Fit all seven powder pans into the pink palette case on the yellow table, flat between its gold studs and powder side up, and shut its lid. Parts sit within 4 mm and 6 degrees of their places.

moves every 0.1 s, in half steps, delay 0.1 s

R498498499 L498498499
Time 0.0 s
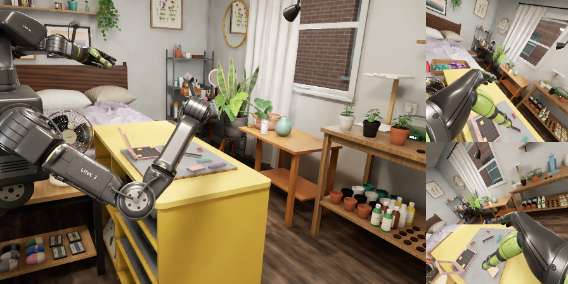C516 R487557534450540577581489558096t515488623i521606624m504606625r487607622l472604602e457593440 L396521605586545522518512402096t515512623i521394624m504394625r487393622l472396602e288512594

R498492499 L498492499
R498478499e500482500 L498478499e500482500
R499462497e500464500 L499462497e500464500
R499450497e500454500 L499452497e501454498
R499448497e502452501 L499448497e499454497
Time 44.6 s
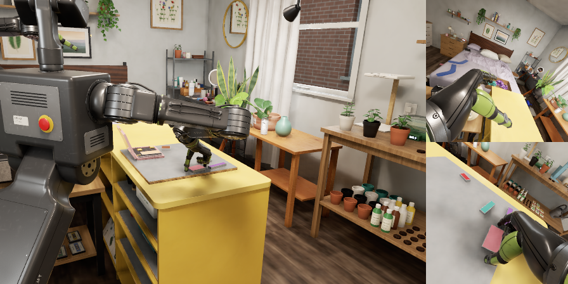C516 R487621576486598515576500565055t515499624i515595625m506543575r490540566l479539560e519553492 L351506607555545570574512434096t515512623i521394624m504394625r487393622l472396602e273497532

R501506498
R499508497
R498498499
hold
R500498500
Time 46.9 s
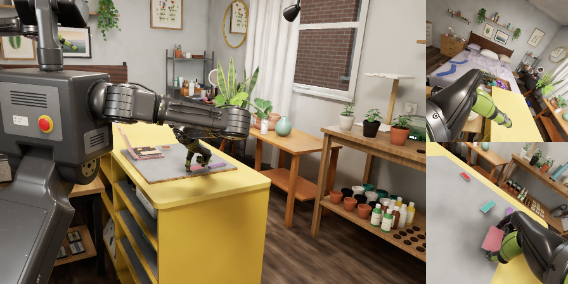C516 R487621576486598515576501565040t515508624i515583625m507543566r490541559l479539553e519553492 L351506607555545570574512434096t515512623i521394624m504394625r487393622l472396602e273497532

R489458507500502500500
R473444519500504500500
R453446535500506500500t502518499m500501498r499501499l500501499
R435454550500508500500
R426468558500510500500
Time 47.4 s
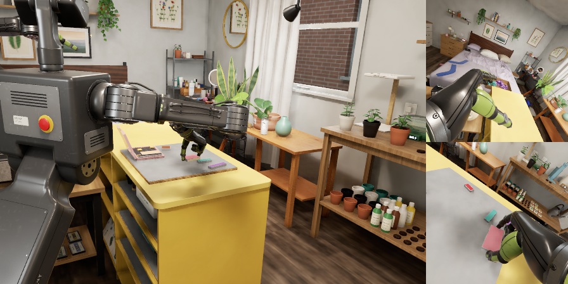C516 R480610582487598516579501562040t515509624i515583625m507544563r490542557l478541551e518551498 L352506607555545570574512434096t515512623i521394624m504394625r487393622l472396602e273497532

R422478560500510500500m500501500r500501499l500501500
R421484562500508500500
R421486562500508500500
R422488560500508500500
R422490560500510500500
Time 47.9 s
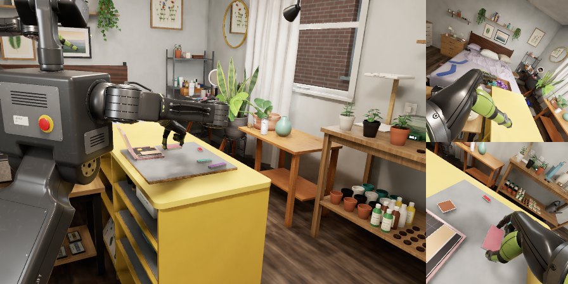C516 R459605599488598516584501555041t516509624i515583625m507545563r490543556l478542551e504553525 L351506608555546570574512434096t515512623i521394624m504394625r487393622l472396602e273497532

R419492561502510501500
R419496561502508501500
R422500560500508500500
R422508560500510500500
R428518555503508499500
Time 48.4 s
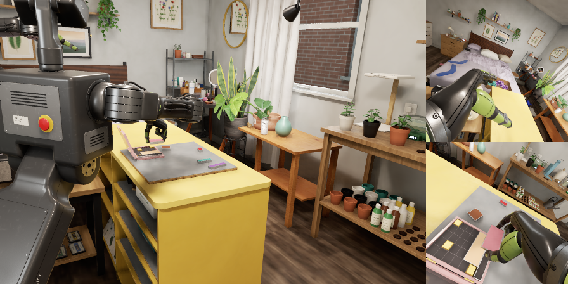C516 R437605616490598517588501548041t516509624i515583625m507545563r490543556l478542551e482554545 L351506608555545570574512434096t515512623i521394624m504394625r487393622l472396602e273497532

R443534545503508499500
R461544530502506501500
R482542515
R495530504
R500514500
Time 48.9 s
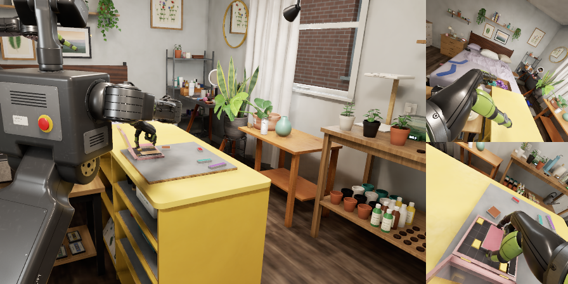C516 R426615626491598518590501543041t516509624i515583625m507545563r490543556l478542551e462558552 L351506608555545570574512434096t515512623i521394624m504394625r487393622l472396602e273497532

hold
hold
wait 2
R504498498t500518498
R505498496
hold
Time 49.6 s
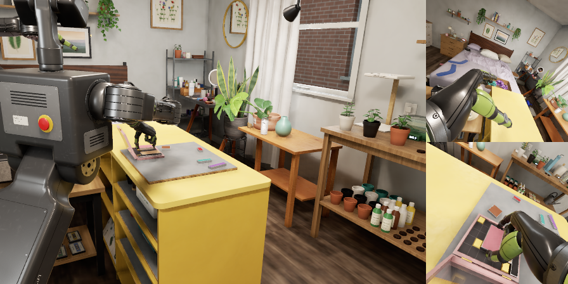C516 R426616626490598518590501543041t516509624i515583625m507545563r490543556l478542551e462559552 L351506607555545570574512434096t515512623i521394624m504394625r487393622l472396602e273497532

hold
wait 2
R499500497
R499504497
R499506497
R502506497
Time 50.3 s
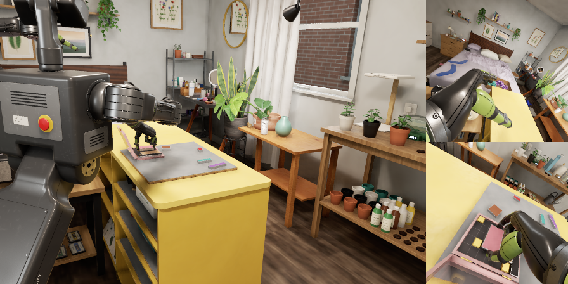C516 R426617626490598518590501543041t515509624i515584625m507545563r490543556l478542551e462559552 L351506607555545570574512434096t515512623i521394624m504394625r487393622l472396602e273497532

R503504495
R503504495
R502504497
R501504498
R501502498
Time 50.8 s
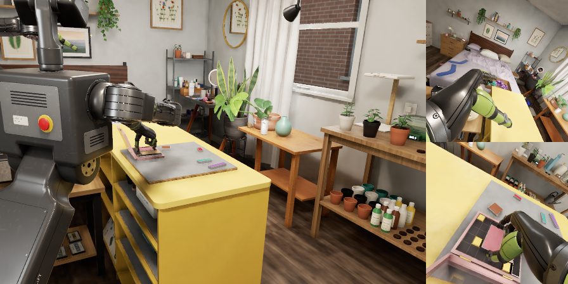C516 R426619625490598518590501543041t515509624i515584625m507545563r490543556l478542551e462560552 L351506607555545570574512434096t515512623i521394624m504394625r487393622l472396602e273497532

R501502498
R502504497
hold
hold
R501498498
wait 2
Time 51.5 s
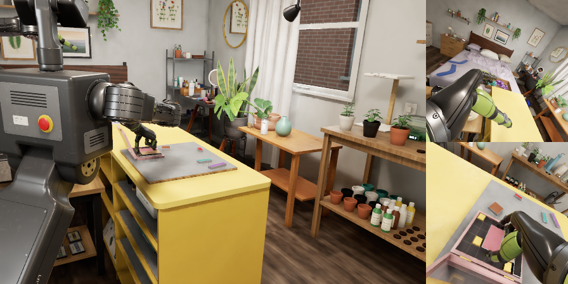C516 R426620625491598518590501543041t515509624i515584625m507545563r490543556l478542551e462561552 L351506607555545570574512434096t515512623i521394624m504394625r487393622l472396602e273497532

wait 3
Rt501510500i501490500
Rt500501500i500499500
Rt500498500i500502500
Rt500496500i500504500
Rt500496500i500504500
hold
Ri500502500m500499504r500498503l500499501
Ri500502500
Rm500499505r500497503l500500503
R501496498m500500506r500499505l500499504
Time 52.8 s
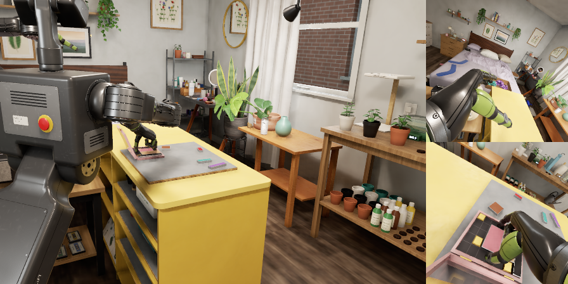C516 R426620625490598518590501543048t515504624i515590626m507544566r490541558l478541552e462561552 L351506607555545570574512434096t515512623i521394624m504394625r487393622l472396602e273497532

R501494498m500500506l501499503
R501488498m500500505l501497504
R502480497r500500502l501498503
R502470497r500500502
R501470498m500500501r500500502l501500502
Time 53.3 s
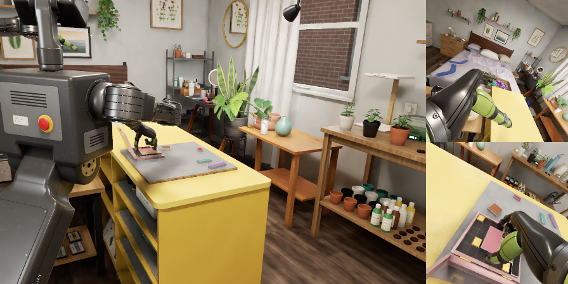C516 R426617625491598518590501543048t515504624i515590625m507544573r490540564l479538558e462560552 L351506607555545570574512434096t515512623i521394624m504394625r487393622l472396602e273497532

Rr500500502
Rl500501501
hold
hold
R503484495502506501500t500511500i500490500
R506470494503512502500t500512500i500489500
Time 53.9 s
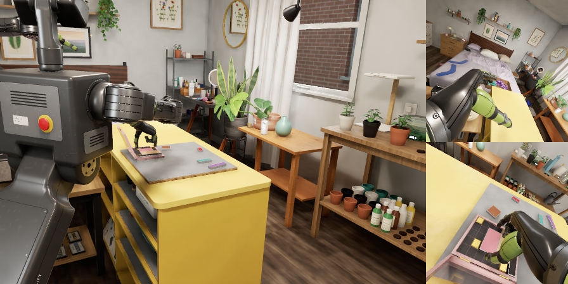C516 R426614625490598518590501543048t515504624i515590625m507544574r490540566l479539559e463558552 L351506608555545570574512434096t515512623i521394624m504394625r487393622l472396602e273497532

R517460491506520501500t500511500i500489500
R531456488506528501500t500510500i500494500e513468501
R547458484508534502500t500503500i500496500r500501500e521464501
R561466483508536502500i500495500e532468493
R568478480509536501500i500499500e533476492
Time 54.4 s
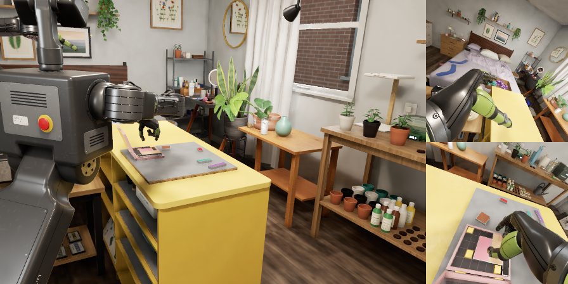C516 R432605623493597525597501523027t515518625i515577626m507544574r490540566l479539559e466552552 L351506607555545570574512434096t515512623i521394624m504394625r487393622l472396602e273497532

R571484479509536501500t500506499i500493499m500500499r500500499e531486491
R571492479509536501500t500503500i500498500m499500500r500500501e528484491
R571496482510536499500t500505499i500494499r500499500e527484490
R571498482508538498500t500500501i500501500m500500501r500500501
R570502481508536498500t500499500e519496492
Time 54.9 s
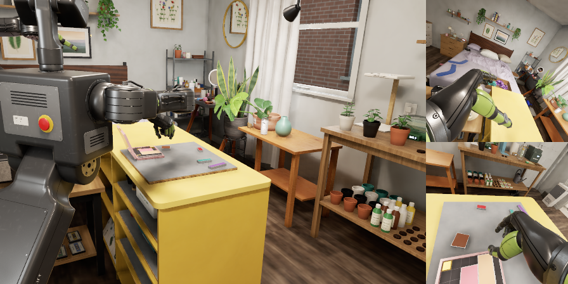C516 R451602619503594535599500489022t515521624i515571625m506544574r490540566l479539559e475547550 L351506607555545570574512434096t515512623i521394624m504394625r487393622l472396602e273497532

R569504483508536498500e520482491
R571502482509536496500e515476495
R571502482509536496500e516482493
R569502483508536495500e510484495
R570506481508538495500e507492497
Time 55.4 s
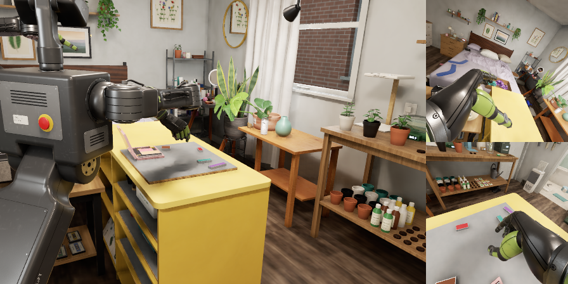C516 R471602615518590539590500456023t515520624i515572625m506544574r490540566l479539559e480543547 L351506608555545570574512434096t515512623i521394624m504394625r487393622l472396602e273497532

R569504483508538495500e509500493
R568510480506536494500e508514495
R566514479506536494500e509524493
R564518478507536492500e502522497
R558528477507536492500
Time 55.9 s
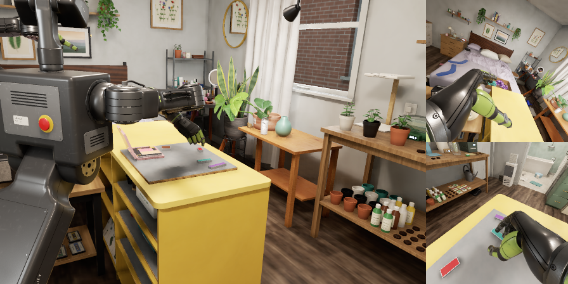C516 R490605610536587535570500428023t515520624i515572625m506544574r490540566l479539559e483544546 L351506608555545570574512434096t515512623i521394624m504394625r487393622l472396602e273498532

R541536478507532492500
R525548478504530493500
R509538485503522495500
R497526489502516497500
R495512492
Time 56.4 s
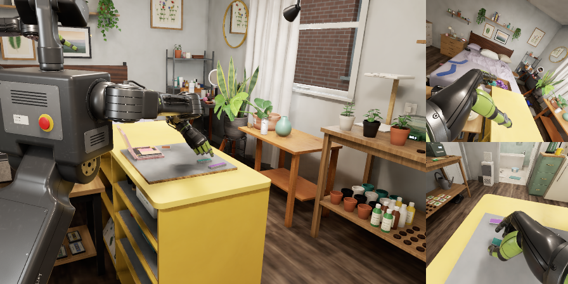C516 R500615605550582526547500412023t515520624i515572625m506544574r490540566l479539559e480552546 L351506608555546570574512434096t515512623i521394624m504394625r487393622l472396602e273497532

hold
hold
R504498498
R504502498
R502506497500502500500
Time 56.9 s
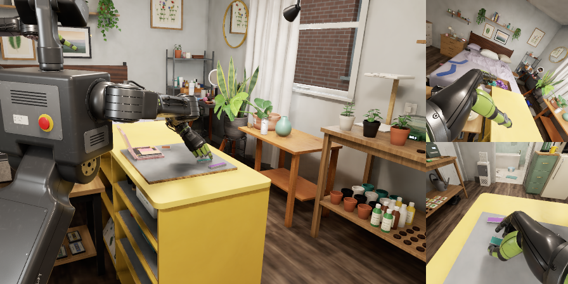C516 R500617604552582525544500410023t515520624i515572625m506544574r490540566l479539559e478553547 L351506607555545570574512434096t515512623i521394624m504394625r487393622l472396602e273497532

R500510496
R499510497
R501510498
R501510498
R502510497
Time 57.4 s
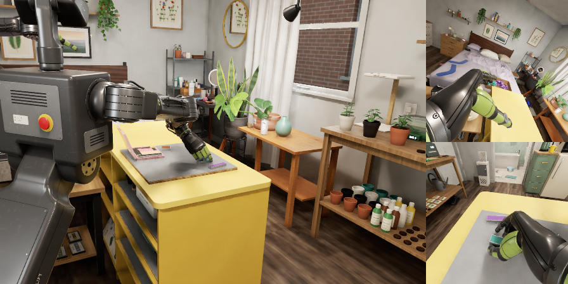C516 R500620604552582524543500410023t515520624i515572625m506544574r490540566l479539559e477555547 L351506607555545570574512434096t515512623i521394624m504394625r487393622l472396602e273497532

R499510497
R499508497
R502498497t499500500
hold
hold
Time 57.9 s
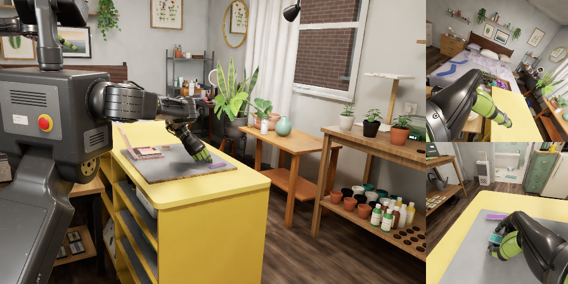C516 R500621604552582524543500410023t516521624i515572625m506544574r490540566l479539559e476556547 L351506607555545570574512434096t515512623i521394624m504394625r487393622l472396602e273497532

R501498498
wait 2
Rt500507500i500493500
Rt500511500i500489500
Ri500489500
Rt499508500i500495500
